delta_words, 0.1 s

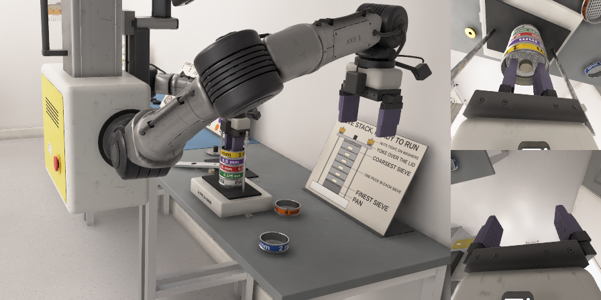R 270 238 972, 0 100 0, 45 0 -90, 94. L 56 528 1728, 0 100 1, 56 1 -83, 31. Base. Camera 721, 2 30 95, 100 -5 0

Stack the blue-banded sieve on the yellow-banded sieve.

R right 0 L right 5 up 18 away 1 tipaway 0 B500500500
